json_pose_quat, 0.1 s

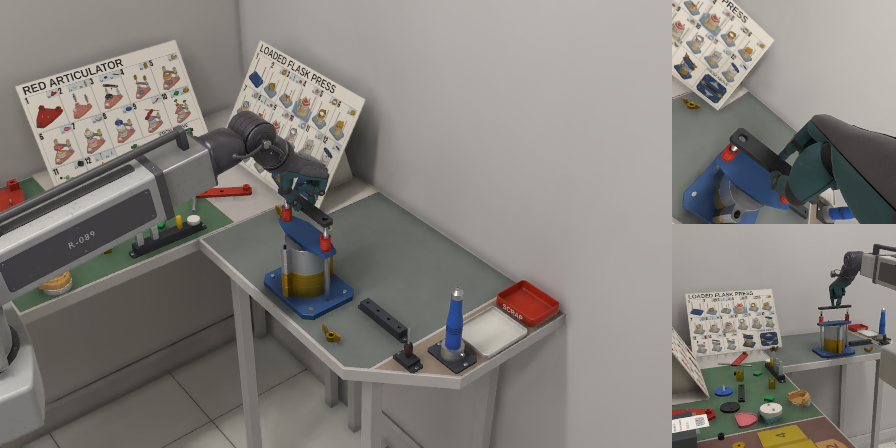R 713 60 1060, 2 0 -100, 100 6 2, 2, tips 16 32 121, 16 65 123, 7 32 70, -8 29 64, -17 31 56. Base. Camera -47 -1183 2029, 46 68 -57, 83 -56 -1
{"arm": {"position": [0.713, 0.060, 1.060], "rotation": [0.010, 0.684, 0.729, 0.008], "gripper": 0.002, "thumb": [0.016, 0.032, 0.121], "index": [0.016, 0.065, 0.123], "middle": [0.007, 0.032, 0.070], "ring": [-0.008, 0.029, 0.064], "little": [-0.017, 0.031, 0.056]}, "base": [0.000, 0.000, 0.000]}

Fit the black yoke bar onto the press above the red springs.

{"arm": {"position": [0.713, 0.061, 1.055], "gripper": 0.000, "thumb": [0.017, 0.046, 0.116], "index": [0.018, 0.049, 0.119], "middle": [0.007, 0.032, 0.069], "ring": [-0.008, 0.029, 0.063], "little": [-0.017, 0.031, 0.057]}}
